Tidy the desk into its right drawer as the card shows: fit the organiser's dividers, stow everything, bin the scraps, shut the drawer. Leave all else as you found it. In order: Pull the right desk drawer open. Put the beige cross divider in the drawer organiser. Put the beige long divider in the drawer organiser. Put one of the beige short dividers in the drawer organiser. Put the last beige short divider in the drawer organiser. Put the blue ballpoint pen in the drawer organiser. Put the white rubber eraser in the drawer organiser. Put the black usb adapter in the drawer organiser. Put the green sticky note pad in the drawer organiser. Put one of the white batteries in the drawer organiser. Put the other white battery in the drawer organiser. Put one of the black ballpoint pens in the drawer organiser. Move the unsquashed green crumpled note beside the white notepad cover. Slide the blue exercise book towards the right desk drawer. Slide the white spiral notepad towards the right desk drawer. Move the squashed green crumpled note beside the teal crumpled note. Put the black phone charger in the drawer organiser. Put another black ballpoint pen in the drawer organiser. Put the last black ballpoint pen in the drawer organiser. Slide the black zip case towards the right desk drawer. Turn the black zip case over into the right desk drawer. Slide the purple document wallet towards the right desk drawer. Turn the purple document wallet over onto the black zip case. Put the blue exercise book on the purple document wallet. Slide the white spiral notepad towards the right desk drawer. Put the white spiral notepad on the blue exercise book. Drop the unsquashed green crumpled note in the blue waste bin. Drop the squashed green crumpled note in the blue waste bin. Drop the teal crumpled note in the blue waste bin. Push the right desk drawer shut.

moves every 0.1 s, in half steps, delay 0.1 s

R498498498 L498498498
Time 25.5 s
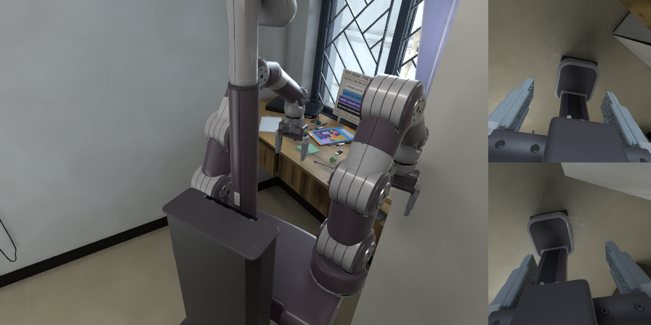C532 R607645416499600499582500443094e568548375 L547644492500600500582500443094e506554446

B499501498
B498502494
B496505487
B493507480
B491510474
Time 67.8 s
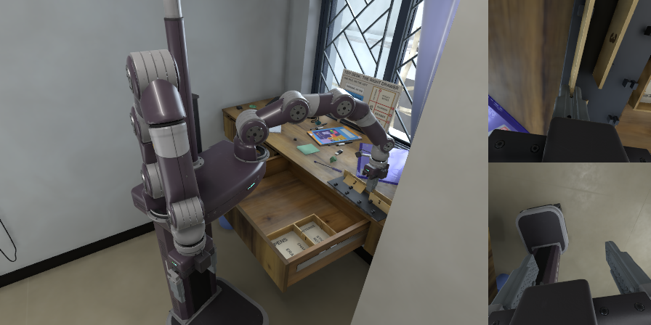C532 R472660365500600500437500423094e459540391 L638696503500600500411500453003e585594495

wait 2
L498488500
L498480500
L498478500
L496480499
L492484498
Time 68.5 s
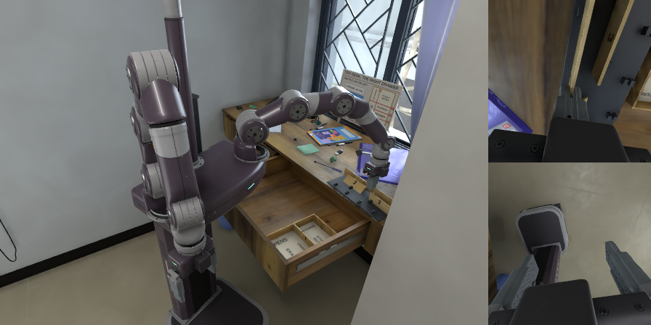C532 R472660365500600500437500423094e459540391 L638693503501600500411500454003e584592495

L487488495502498500500
L481492492
L483492492
L485494493
L487494495
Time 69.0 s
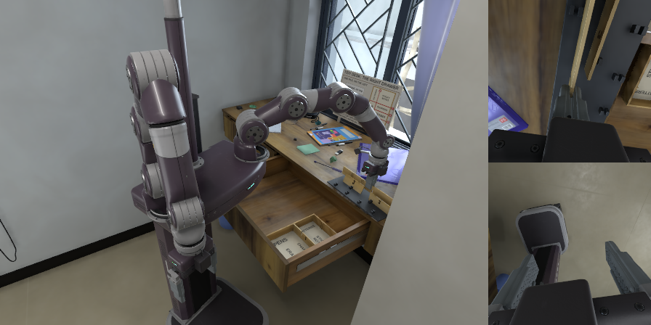C532 R472660365500600500437500423094e459540391 L636691502500600501412501453003e583588494

L487496495
L489496495
hold
hold
L500490502
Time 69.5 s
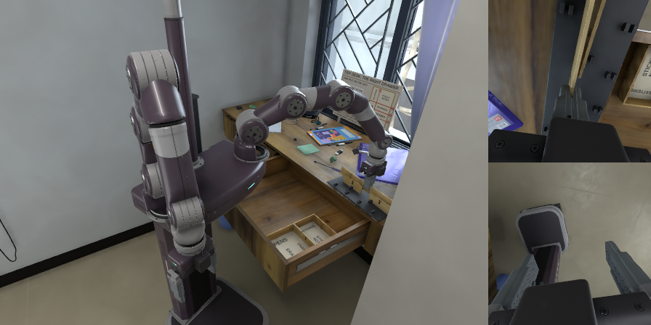C532 R472660365500600500437500423094e459540391 L633690500500600501412500453003e582586494

L503482503
L503470503
L502460502
L500450502
L498448502
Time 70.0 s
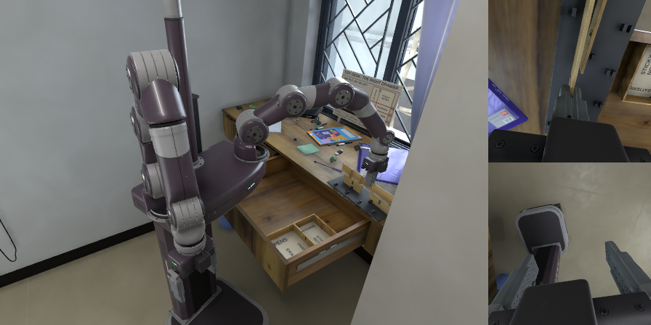C532 R472660365500600500437500423094e459540391 L634685501500600501412501453003e581583494

L496466499
hold
hold
hold
hold
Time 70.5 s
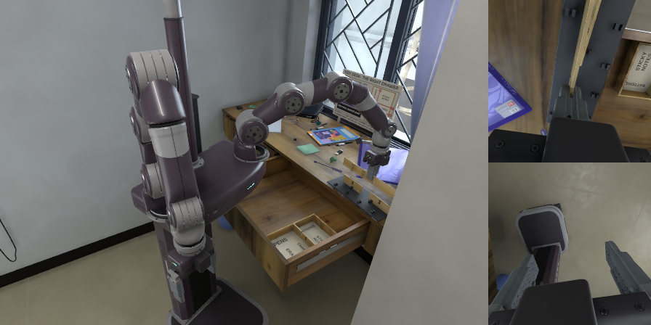C532 R472660365500600500437500423094e459540391 L634678501500600501412500453003e580579493

L453506483500480500500
L406516464500458500500
L374512451500448500500
L365506446498444502500
L365504446498444502500
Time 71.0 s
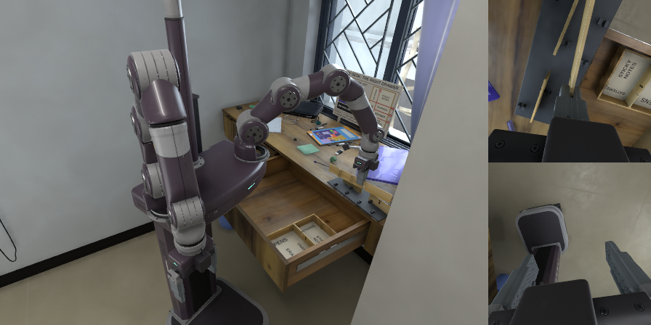C532 R472660365500600500437500423094e459540391 L619681495501600501426501433003e574571490

L366506447500442502500
L365506446500434502500
L368508449500428502500
L377508454498420502500
L390512459498414502500
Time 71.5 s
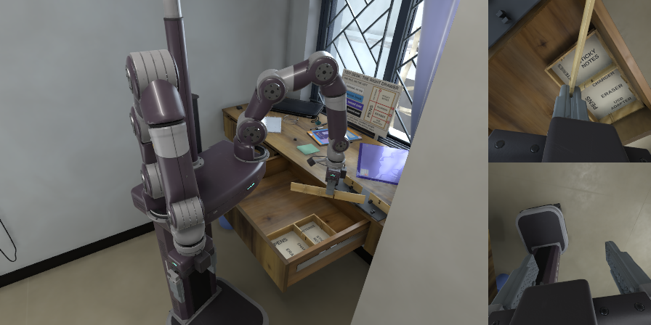C532 R472660365500600500437500423094e459540391 L584683481501600501475501403003e561560481

L406524464500412502500e496510462
L417540467500414502500e510532455
L444560477500438500500e528558459
Re500502500 L468578487498466500500e539580472
L484590496498486500500
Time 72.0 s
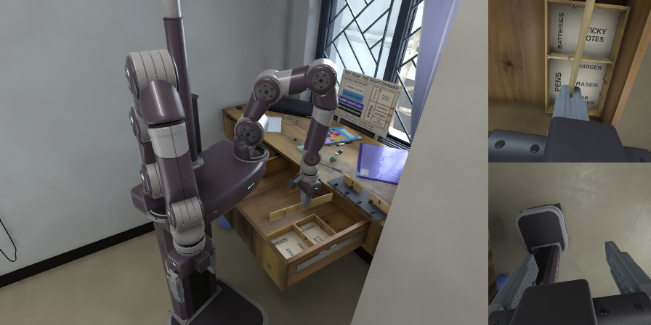C532 R472660365500600500437500423094e459540391 L561693471501600501545500411003e562566471

L496592499
L498594500
L498586502
L498554502
hold
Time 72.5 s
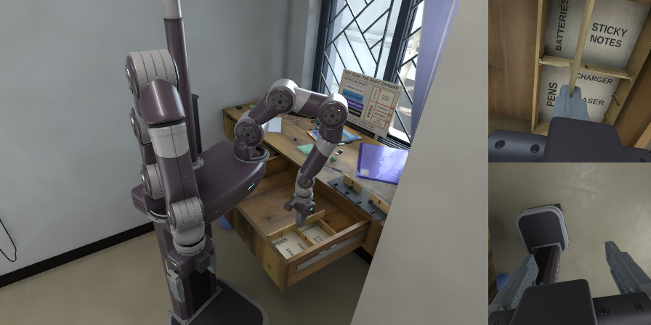C532 R472660365500600500437500423094e459540391 L560717471501600500551500414003e572591467

hold
hold
hold
hold
L502500500
hold
